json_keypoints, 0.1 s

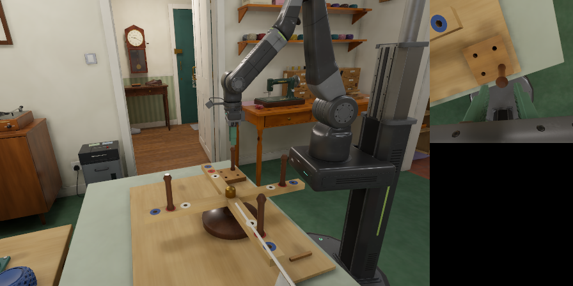R 432 -44 160, 0 0 -100, -1 -100 0, 35. Base. Camera 569 852 470, -7 -94 -33, -100 8 -3
{"arm": {"points": [432.3, -44.1, 279.7, 432.6, -16.4, 159.7, 431.9, -71.5, 159.6]}, "base": [0.0, 0.0, 0.000]}

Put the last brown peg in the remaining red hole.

{"arm": {"points": [432.5, -44.1, 265.5, 432.8, -16.4, 145.5, 432.0, -71.6, 145.5]}, "base": [0.1, 0.1, 0.000]}
